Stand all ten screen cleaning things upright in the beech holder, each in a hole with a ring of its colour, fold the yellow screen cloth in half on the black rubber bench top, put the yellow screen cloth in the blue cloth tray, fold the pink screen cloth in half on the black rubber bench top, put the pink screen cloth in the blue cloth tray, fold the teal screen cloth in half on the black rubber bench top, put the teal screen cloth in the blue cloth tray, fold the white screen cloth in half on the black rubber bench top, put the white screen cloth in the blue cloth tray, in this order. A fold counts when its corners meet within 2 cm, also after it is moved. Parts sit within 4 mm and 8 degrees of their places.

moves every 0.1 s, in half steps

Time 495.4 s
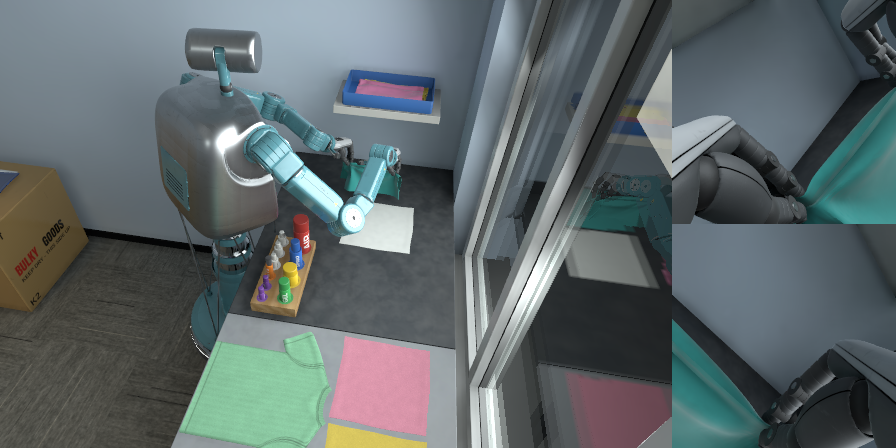C543 R553764608524595518535475590000t516537625i522550625m503546624e506743515 L511764623527596511441526423000t514460625i522448626m505449626e436724654

hold
hold
hold
hold
hold
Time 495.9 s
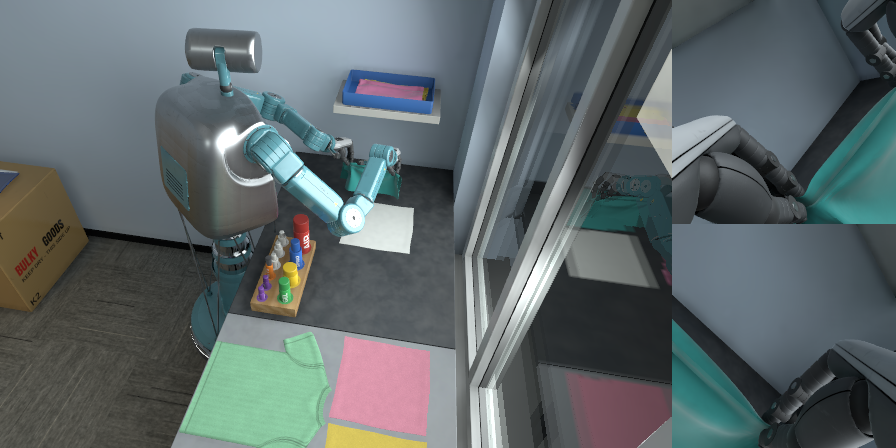C543 R553764609524595518535475590000t516537625i522550625m503546624e506743515 L511764623527596511441526423000t514460625i522448626m505449626e436724654

hold
hold
hold
hold
hold
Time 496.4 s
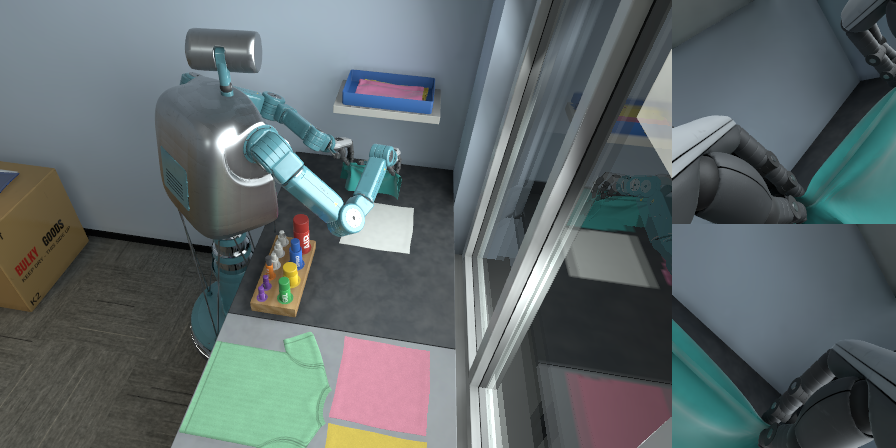C543 R553764609524595518535475590000t516537625i522550625m503546624e506743515 L511764623527596511441526423000t514460625i522448626m505449626e436724654

hold
hold
hold
hold
hold
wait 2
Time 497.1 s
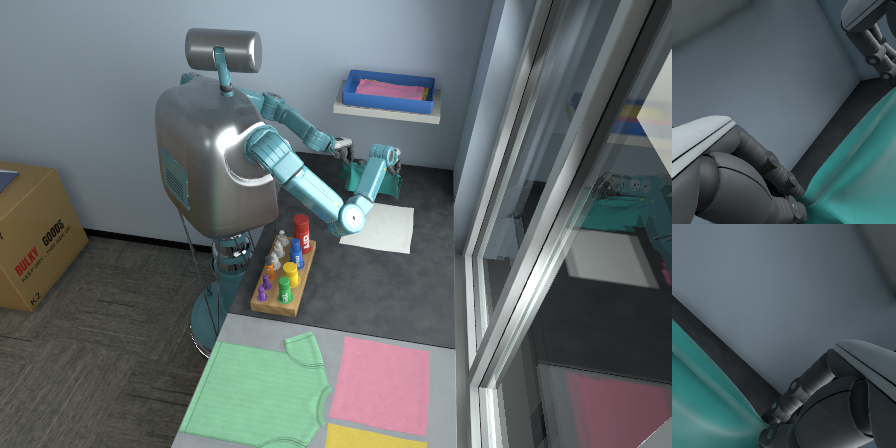C543 R553764609524595518535475590000t516537625i522550625m503546624e506743515 L511764623527596511441526423000t514460625i522448626m505449626e436724654

hold
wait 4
L500498500500498500500
R502500499 L498498501500494500500
L498500501500492500500
R503500501 L498500501500490500500
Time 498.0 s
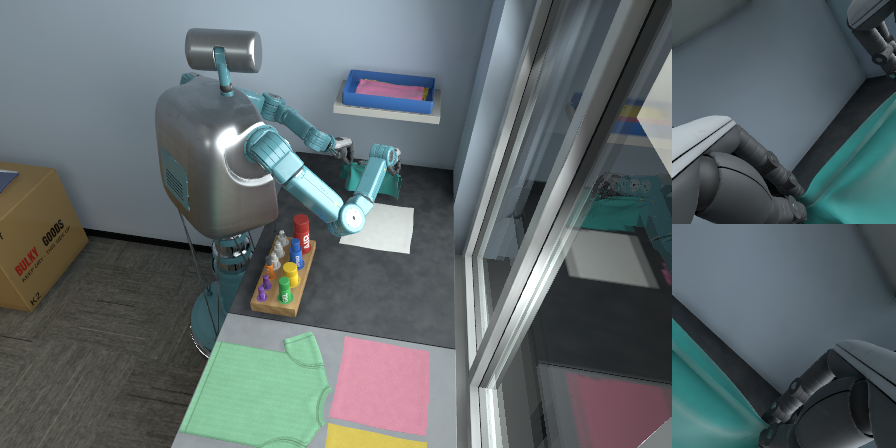C543 R554764608524596518535475590000t516537625i522550625m503546624e506743515 L511764623526596512444525421000t514460625i522448626m505449626e436724653

R503498501 L498500501498490501500
L498500501498490501500
R503498498498500501500 L498500501500490500500
L498498501500490500500e506494491
L498498501500492500500
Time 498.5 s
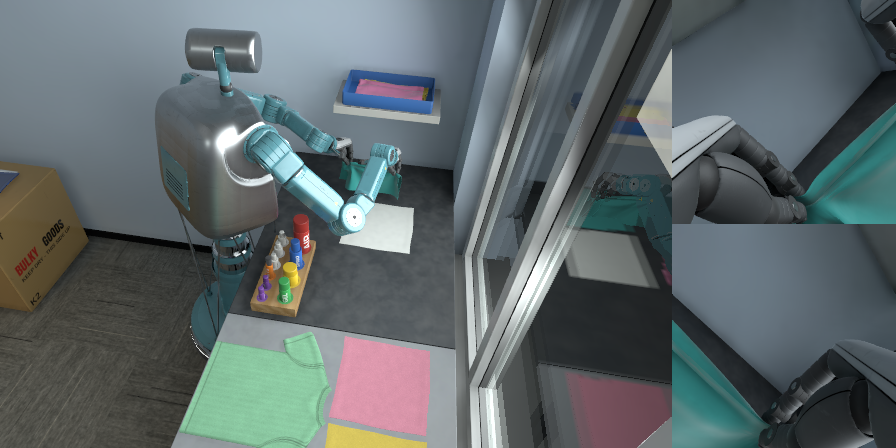C543 R554764608523596517535476590000t516537625i522550625m503546624e506743515 L511764623525596514452525416000t514460625i522448626m505449625e438725650

L497498502501494502500
R503500501499498498500 L497500502499496503500
R504500500
L498502501500498500500
hold
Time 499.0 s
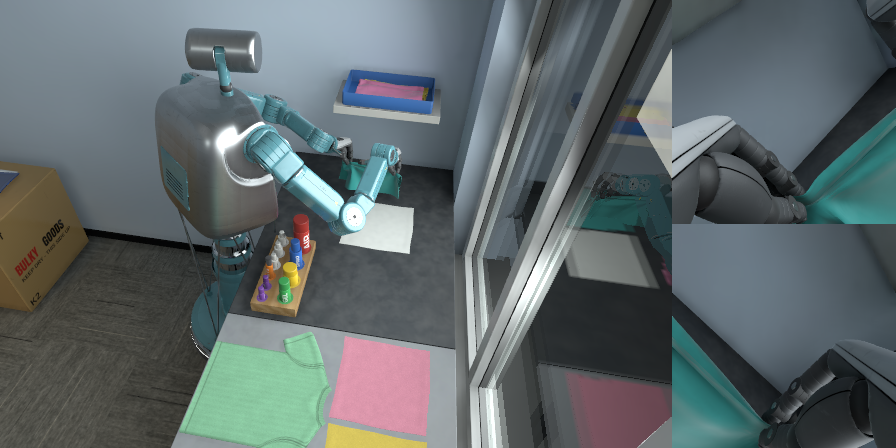C543 R554764609523596517534476591000t516537625i522550625m503546624e507743516 L511764623524596514454524414000t514460625i522448626m505449625e438724649

hold
hold
hold
hold
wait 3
R500500500 L497500502500502500500
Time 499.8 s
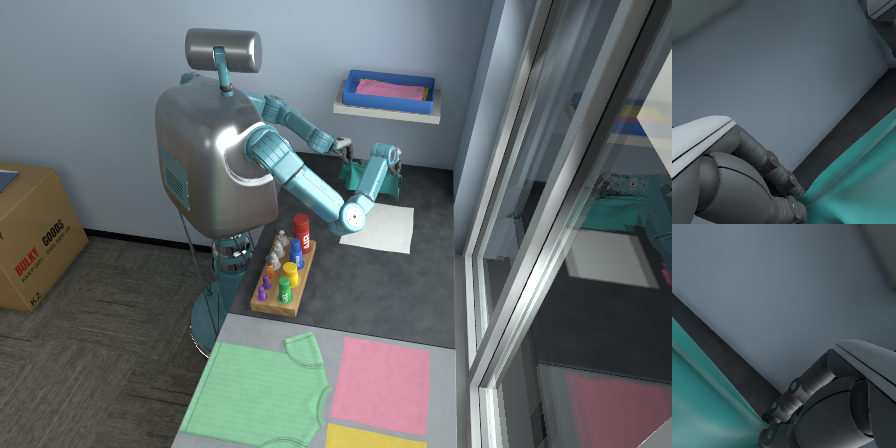C543 R554764609523596517534476591000t516537625i522550625m503546624e507743516 L511764623524596514455524414000t514460625i522448626m505449625e438724649

R498502501 L495502503500506500500
R492506503500502500500 L492508505501510502500
R489510505502502499500 L486512509503512501500
R488514510 L486516511503514501500
R488520515 L486520516500514500500
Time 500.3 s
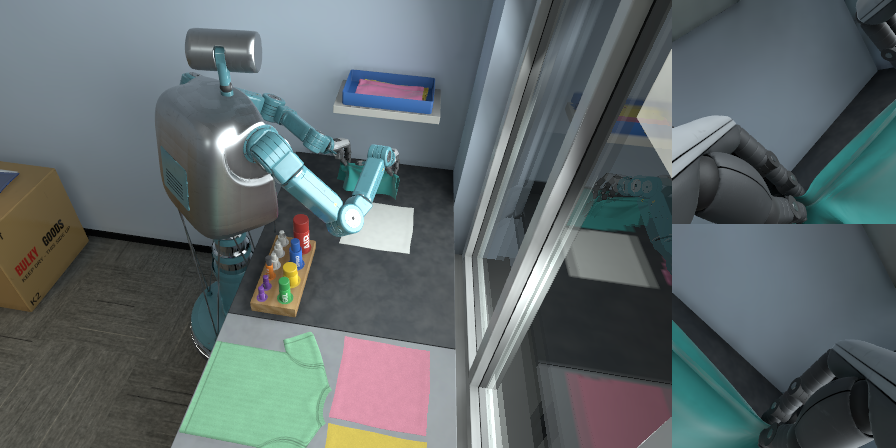C543 R551766610524596517535475590000t516537625i522550625m503546624e505745516 L508766624525596513448525419000t514460625i522448626m505449626e436725653

R494526520497502499500 L492524521498512501500
R502528522 L499528524497508502500
R510524527498502501500 L508528528498504504500
R514524529497500502500 L512526530498504504500
R516524530497500502500 L515524531498504504500
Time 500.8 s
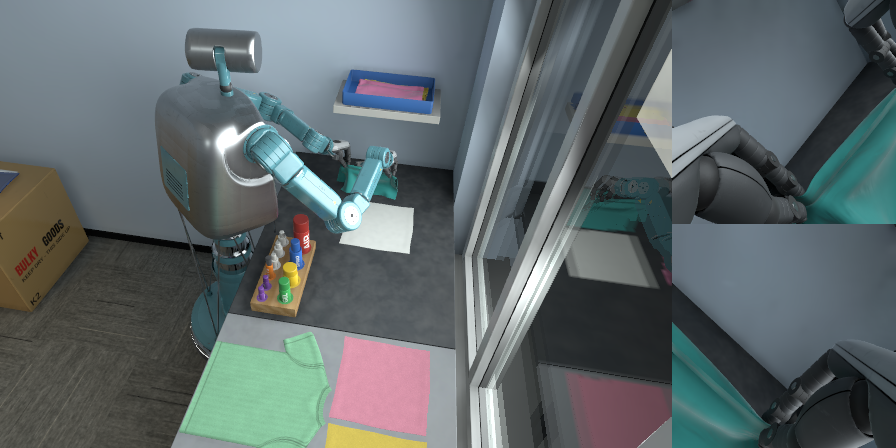C543 R552772616523596515536477590000t516537625i522550625m503546624e504747523 L509772631524596510442523422000t514460625i522448626m505449626e431727659

R516524530496500500500 L515524531497502502500e492496514
R518522529496502500500 L515524531497502502500
R518522529 L515524531497502502500
R518522529497500502500 L515524531495502503500
R518524529495500503500 L515524531
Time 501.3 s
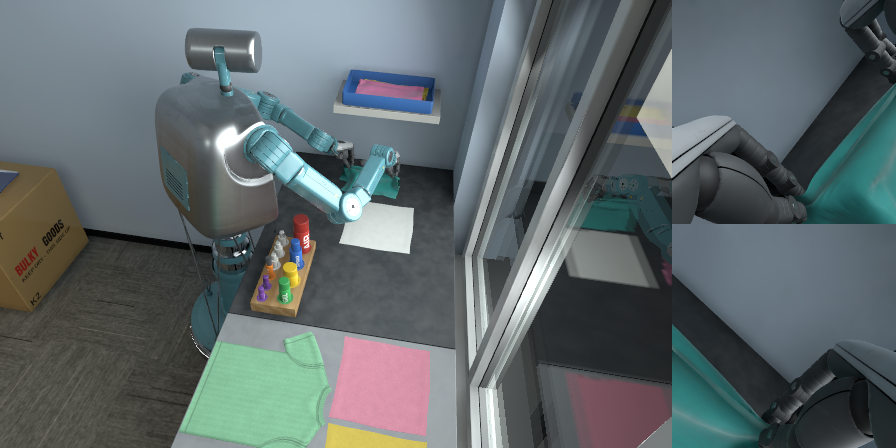C543 R555778623522597512537481591000t516537625i522550625m503546624e505746533 L512778637523597507441519422000t514460625i522448626m505449626e430727661

R518524529 L515526531498502504500
R517524527496500500500 L515526531498502504500
R517524527496502500500 L516526530495500503500
R517524527496502500500 L515526531497500502500
R517526527 L514526529498502504500
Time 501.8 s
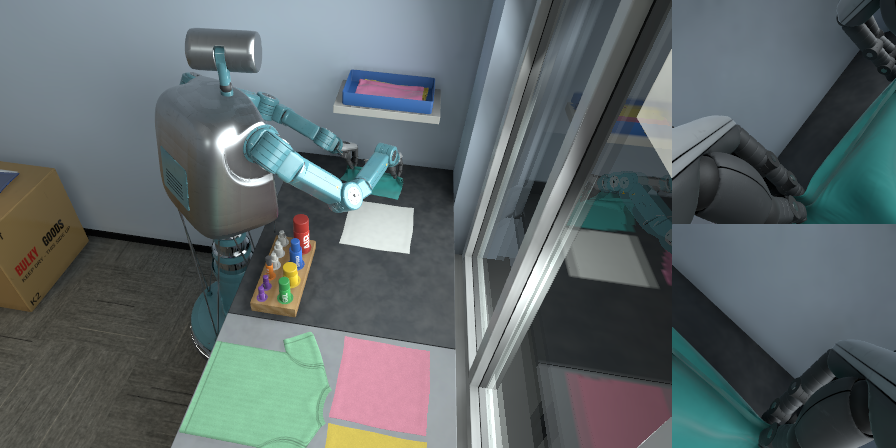C543 R559784631520598508538485591000t516537625i522550625m503546624e505743544 L517784645520598503440515422000t514460625i522448626m505449626e429728661

R516526525497500502500 L514528529498502504500
R516526525497500502500 L514526529
R518522529 L514524529497500502500
R518520529497500499500 L514522529
R517516527 L514518529e507494496
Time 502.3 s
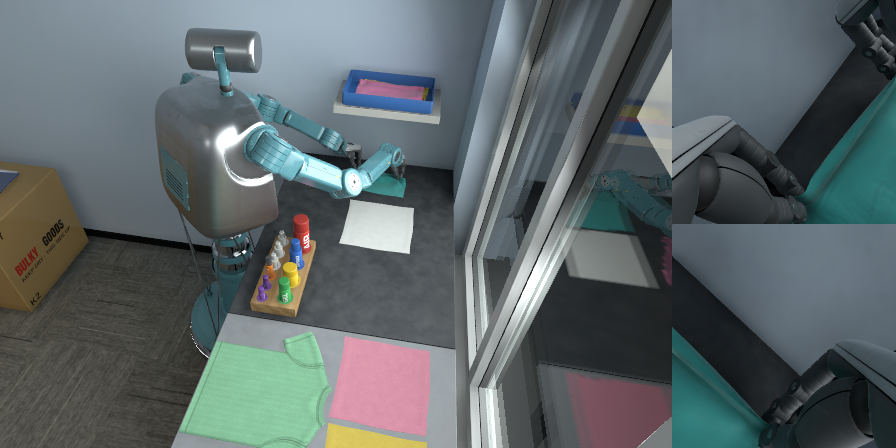C543 R563791638519598505538488592000t516537625i522550625m503546624e505738556 L520791652518598500439511422000t514460625i522448626m505449626e430729659

R515512524498500501500 L512514526498502501500
R513508518 L509510522
R509506511 L507506515
R506504506499502498500 L504504510
R504502502
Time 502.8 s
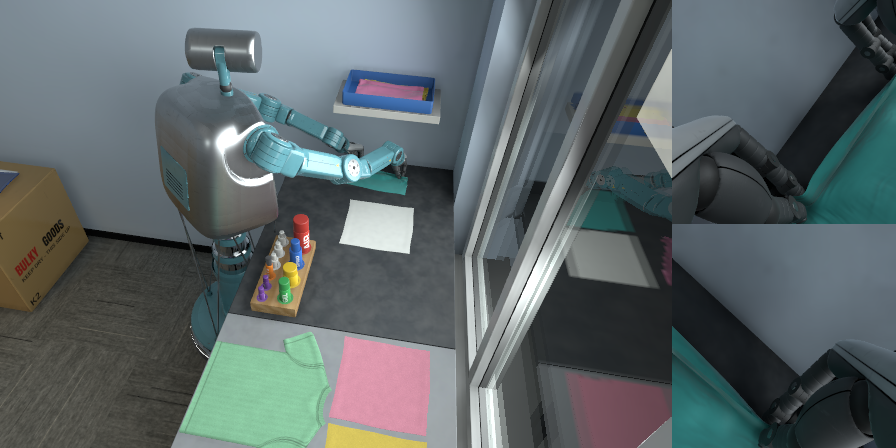C543 R566794643518598503539490592000t516537625i522550625m503546624e505732565 L523794657517598499438510422000t514460625i522448626m505449626e431728658

R501500502500500500500
hold
hold
R503498501 L499500503t504470486i497520491m500510495
Rt502521491i497488494m501500498 Lt503480491i498512494m499504497
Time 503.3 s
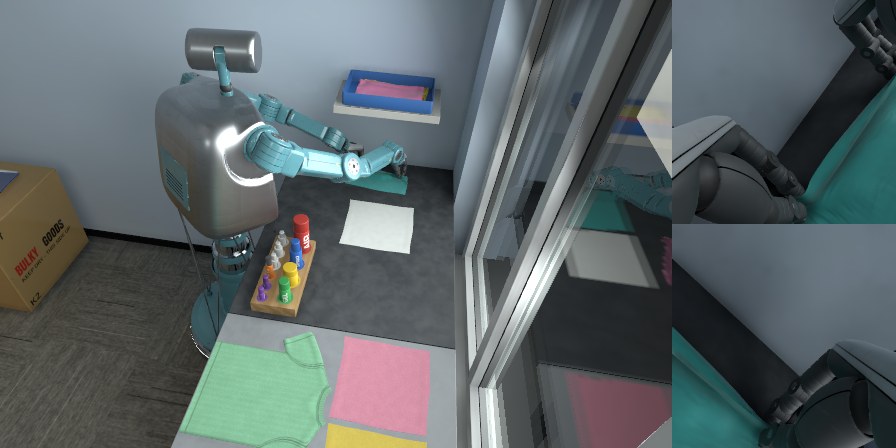C543 R566794643518598503539490592000t516537625i522550626m503546624e505731566 L523794658517598499438510422000t515460625i522448626m505449626e431728658

R503496501t500503497i499505499m501511500 L499498503t501499497i499496498m499492499
R503496501t500489499i500515501m500517501 L499496503t500514500i499487500m499483501
R503496501t500485500i501517499m501520501 Lt501517500i500484500m500484500
Rt499484501i501516500m501516501 L501496502t500517501i500486500m500488500
R498498501t500493500i500507499m501507500 L501496502t500507500i500494500m500496500
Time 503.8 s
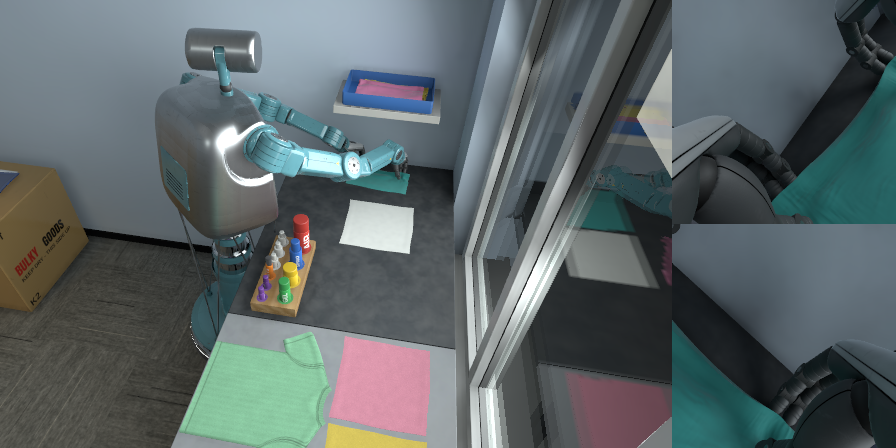C543 R566793643518598503539490592029t515525624i521568625m504569625e505730566 L523793658517598499438510422028t515475624i521431625m504432625e431728658

R499496503t500499500i500502500 L501496502m500499500
Ri500499500 Lt500499500i500501500
R499496503 L501498502
R499498498 L500498500500498500500
L501498497
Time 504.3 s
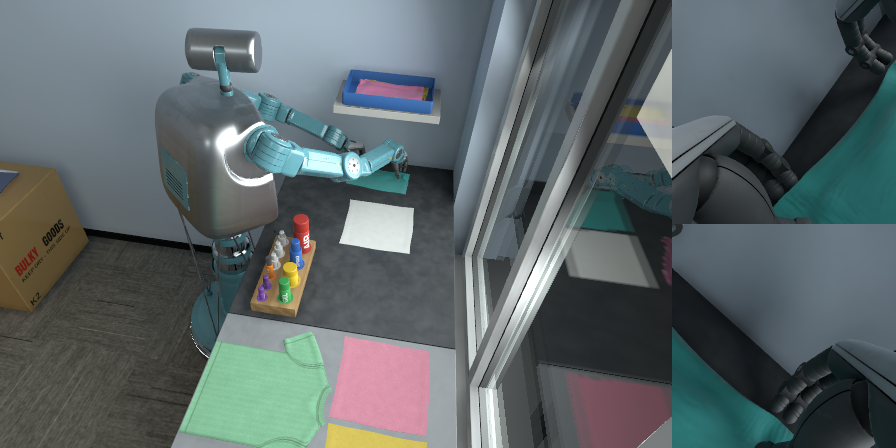C543 R566792643518598503539490592028t515525624i521568625m505569625e505730566 L523792658517598500439510422028t515475624i521432625m504431625e431727659

R500502496 L500500493498496501500
R498500494498500501500 L500500493499494503500
R499500491 L499500491499494503500
R499500491 L500500493498494501500
R500500493 L500502496
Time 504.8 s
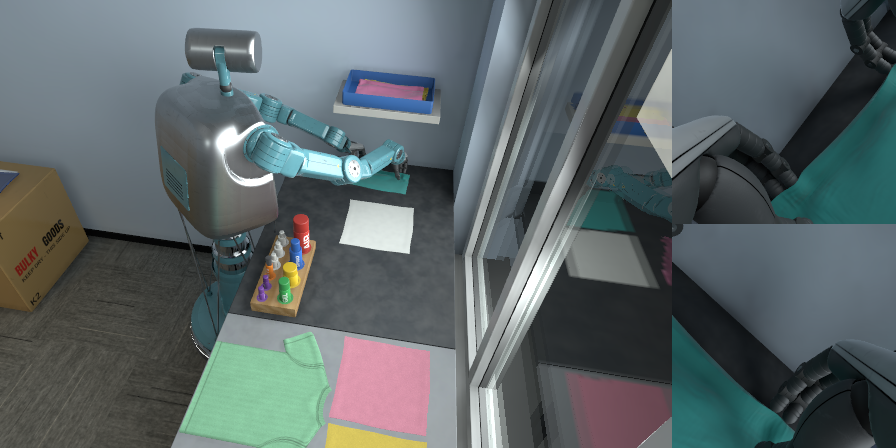C543 R566792642518598502539491592028t515525624i521568625m505569625e506732564 L523792657516599499443509419028t515475624i521432625m504431625e433728657

hold
L501500497
hold
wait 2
R500502500 L500502500
R500504500 L500504500
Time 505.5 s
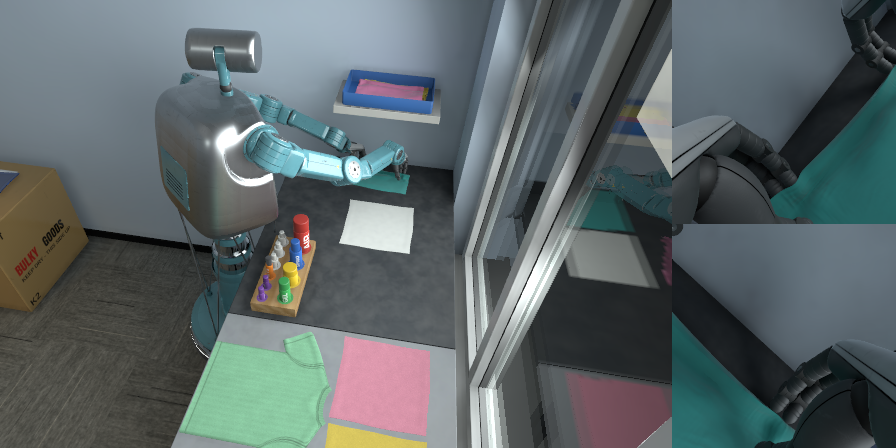C543 R566793641518598502539491592028t515525624i521568625m505569625e506732563 L523793656516599499443509419028t515475624i521432625m504431625e433728656

R500508500 L500508500
R500510500 L500510500
R500512500 L500512500
R500510500 L500510500
R500508500 L500508500
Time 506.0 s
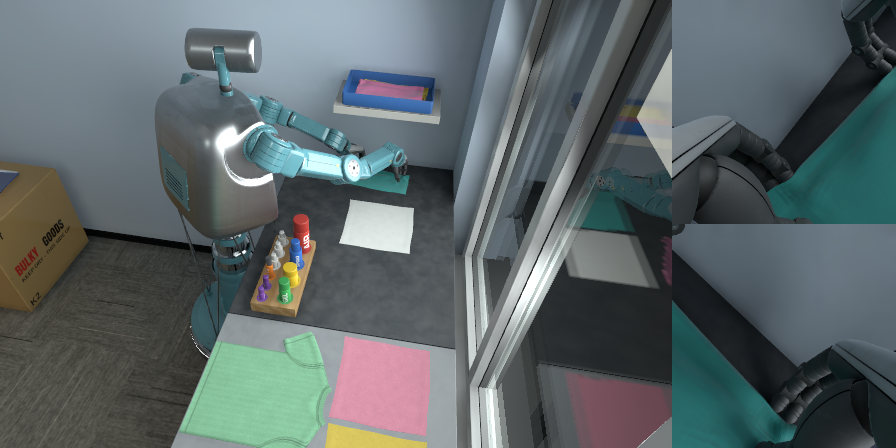C543 R566795641518598502539491592028t515525624i521568625m505569625e505732565 L523794656516599499443509419028t515475624i521432625m504431625e433728655

hold
R500508500 L500506500t501500500
L498504501
R500506500 L498504501500498500500
Rt501505500i500498500m500499500 L501504502
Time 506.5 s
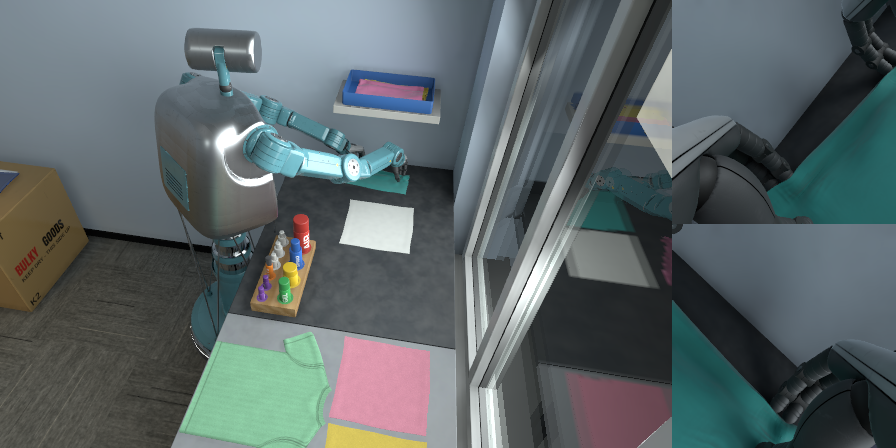C543 R566795641518598502539491592029t515525624i521568625m505569625e505731565 L523795656516599499443508418027t515474624i521432625m504431625e433729655

Rt501506499i500497499
Ri500497499 Lt501501501
R500504500m500499500
Rt500501500
Ri500501501
Rt500498501 Lt501501500
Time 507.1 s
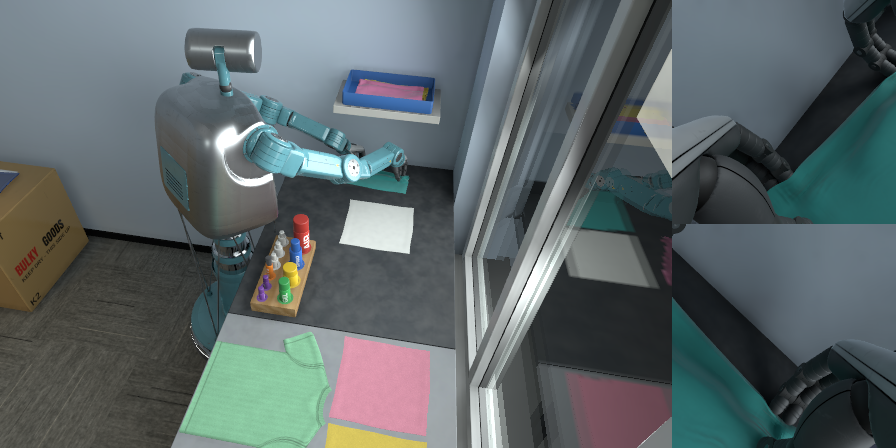C543 R566795641518598502539491592022t515529624i521566624m505567625e505732565 L523794656516599499443508418028t515475625i521432625m504431625e433728655

hold
R500504500 L500504500
L498504501
L499502503
R497504499 L500502507t501501500
R496504500 L499504510
R496504500 L498504511
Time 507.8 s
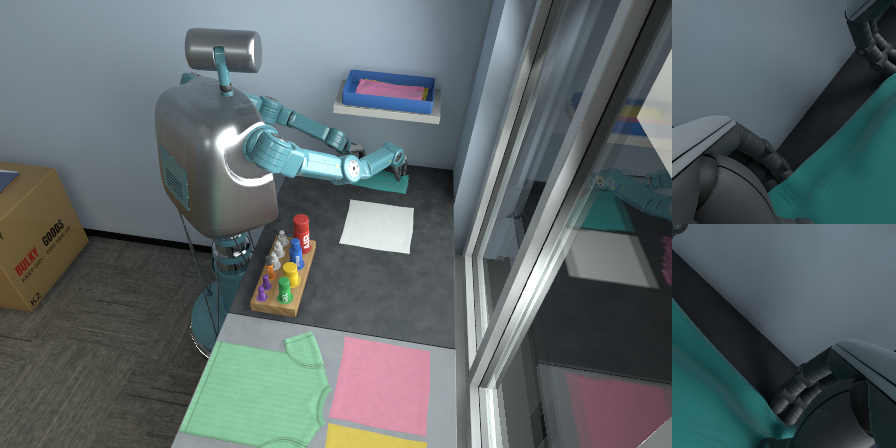C543 R566795642518598502539491592023t514529624i521567625m505567625e505732564 L523794657516599499443508418029t516476625i521432625m504431625e433728655

R495504503 L499502513
R495504503 L499504513t498498499
R494504502 L499504513
R494504502 L499502513t498497499
R494504502 L499502513t498499500i500501500
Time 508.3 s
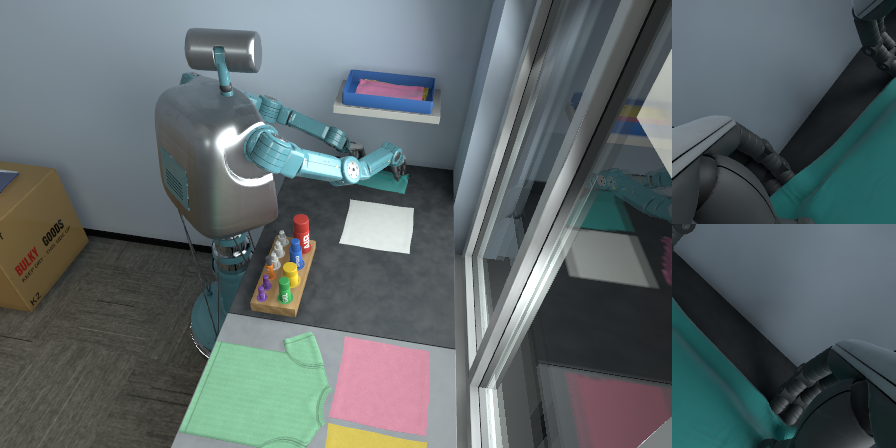C543 R565795642518598502539491592023t513529624i521567625m505567625e505733564 L523794659516599499443508418029t516475624i521432625m504431625e432728656

R494504502 L499504513t499496499i500503499m500502499
R494504502 L499504510t500495499i500504499
L498502508
L500502507
Lt499498500
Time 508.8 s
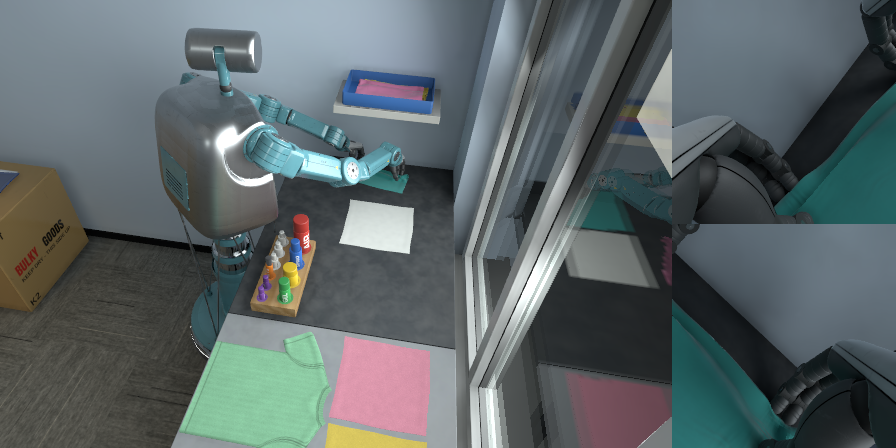C543 R564795642518598502539491592023t513529624i521567625m505567625e504734564 L522795662516599499443508418022t517471623i521435624m504433624e431728657

R497504499 L501502502
Lt499500500
L500504500t499501501i500500501m500500501
Lt499502501i500499501
hold
Lm500501500
Li500501500
hold
Lm500501500
R500504500 L500502500
R500502500 L500500500i500499500
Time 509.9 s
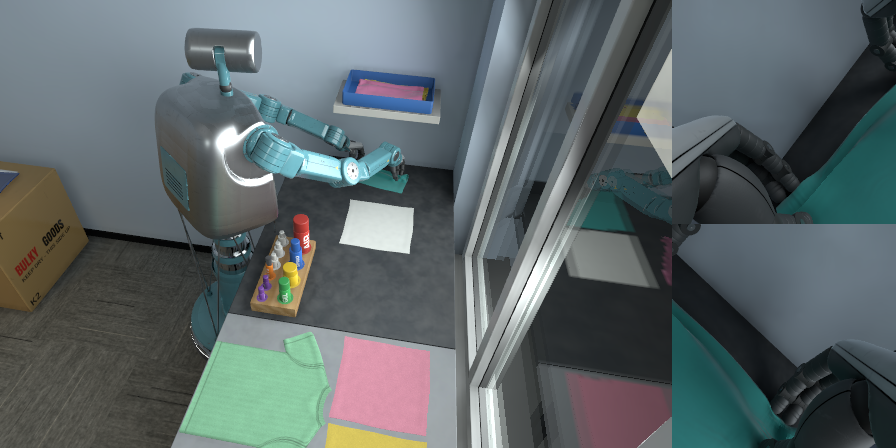C543 R563795642518598502539491592023t513529624i521567625m505567625e504734563 L522795662516599499443508418020t516471624i521436625m504434625e432728657

R500496500m500499500 L500496500i500498500m500499500
R500490500 L500490500
R500484500 L500482500
R502478499498502501500 L502478499500502500500
R506478498497504502500 L505478497498504501500
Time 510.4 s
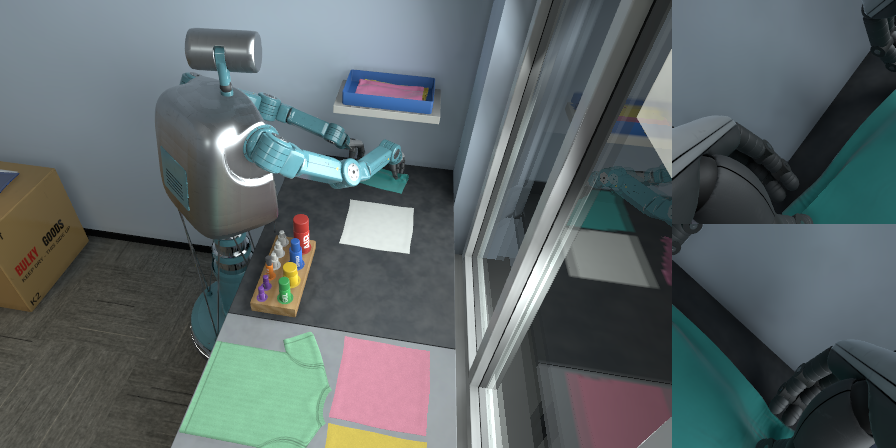C543 R563792642518598502539491591024t515528624i521567625m505566625e505734562 L522791662516599499443508418023t515472624i521434625m504433625e431727659

R512478497496506500500 L508480495497508502500
R513482499496508500500 L510484496497508502500
R513484499495508503500 L510486496498508501500
R511490498497506502500 L507490496498506501500
R508494497498504501500 L505494497498504501500
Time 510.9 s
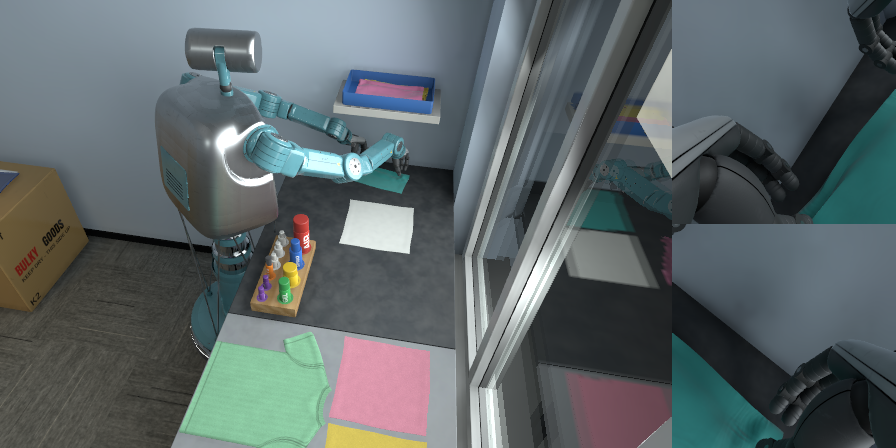C543 R566788642516599497545495589024t515528624i521567625m505566625e506730565 L524787661515599496438506422023t515472624i521434625m504433625e432725660

R503498498498502501500 L503498498498502501500
hold
hold
hold
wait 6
R501500497 L501500497 B501501500
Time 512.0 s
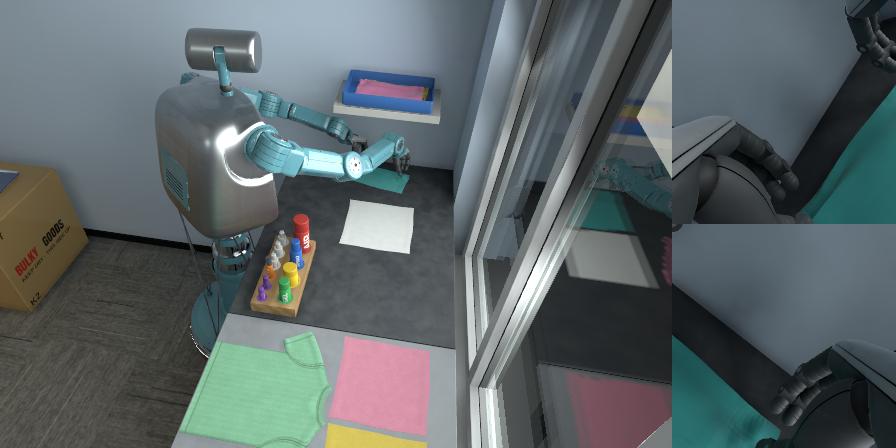C543 R567787641516599496546496589024t515528624i521567625m505566625e506730565 L525787660514599495437505423023t515472624i521434625m504433625e432725660

R499500491 L499500491 B503502500
R498500485 L496500486 B505504500
R496502479 L494500480 B508506500
R495500477 L495500477 B509508500
R496502479 L496502479 B509508500
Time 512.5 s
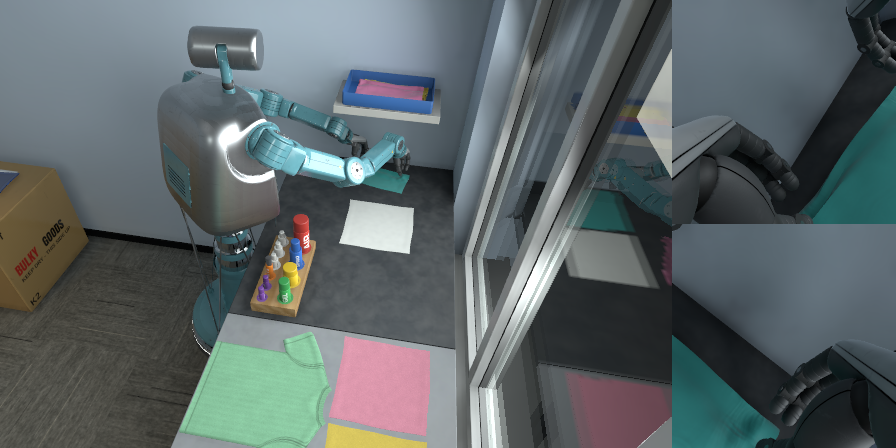C543 R567787641516599496546496589024t515528624i521567625m505566625e508734563 L525787661514599495437505423023t515472624i521434625m504433625e433725663

R495500482 L495500482 B507506500
R497500488 L498500485 B505504500
hold
hold
R499500498
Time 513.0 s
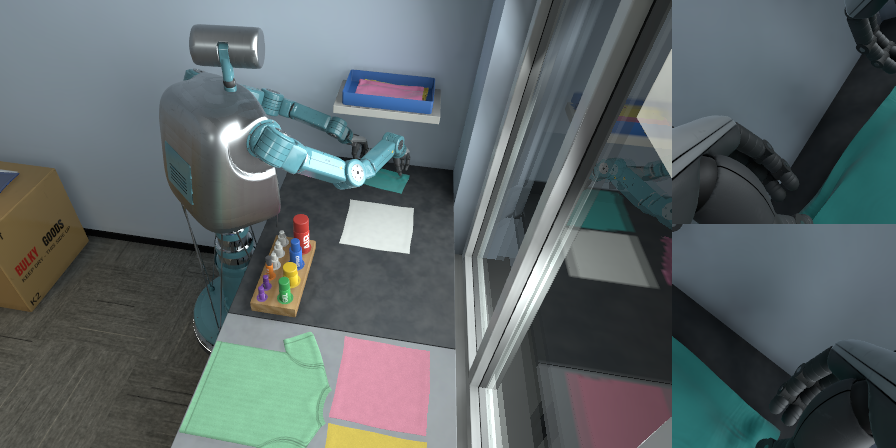C543 R567787642516599496546496589024t515528624i521567625m505566625e509736563 L525787660514599495437505423023t515472624i521434625m504433625e434726665

hold
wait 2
Rt500502500i500498500m500498500 Lt500499500i500501500m500502500
R501500502t500503499m499500500 Lt500496500i500502500m500501500
R500502504t501509498i500495499m500498500 L501502502500498500500t500499500i500501500m500502500
R500504507t500501500i500499500m500501500 L501504502499496503500t500497500i500502500
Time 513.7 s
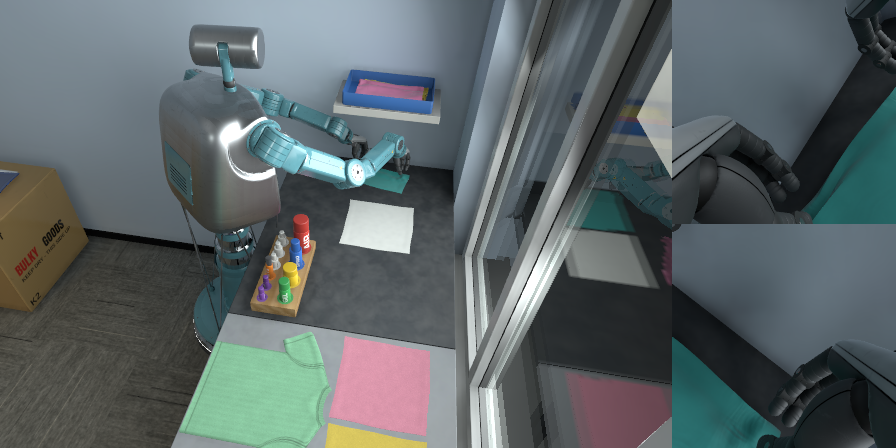C543 R567788642516599496546496589017t515533623i521563625m504565625e508735563 L525787661514599495437505422020t516470624i521435625m504435625e434726665

R501506509t501505499i500497499m500498500 L499506503499494503500t499501500i500501500
R502506511t500496501i500502500m500501500 L500506504499494503500i499500500
R502506511t500502500i500498500m500498500 L500508504499494503500i500499500
R502504511t500497501i500502501m500500501 L502506503499494503500t500501500
R502504511t500501500i499500500m500499500 L502506503499492503500
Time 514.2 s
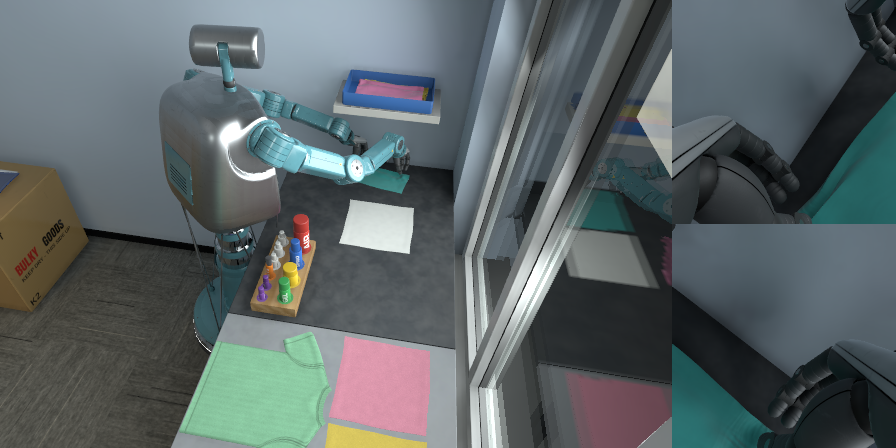C543 R567789644516599496546496589016t516533624i521563625m504564625e508734567 L525789661512599495441503419020t515471624i521435625m504435625e435726662

R502506511t500498500i500501500m500499500 L502506503499494503500
R501508509t500498500 L499508503499494503500
R503508508 L499510503
R502510506 L501510502501496502500
R500512504 L501510502
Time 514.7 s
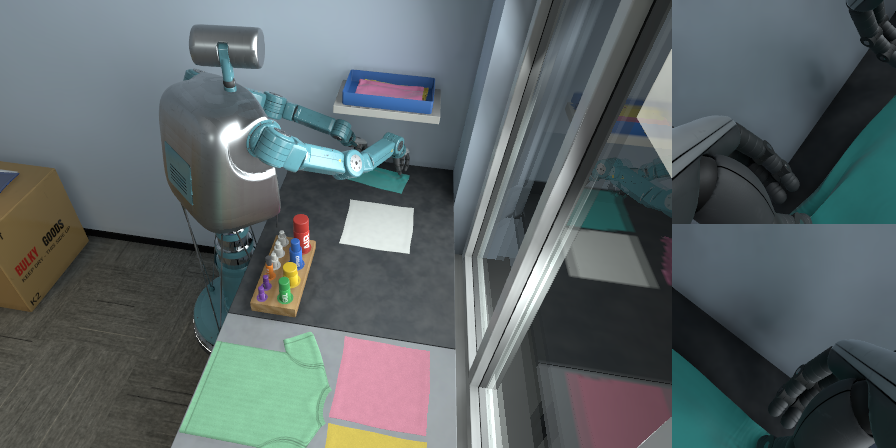C543 R568791647515599496546496589018t515530624i521564625m504563625e507731571 L525791662510599495446501416021t515471624i521435625m504435625e437726659

R501512502 L500510500
R500510500 L498512501
R498508501 L500510500
R500508500 L500508500
hold
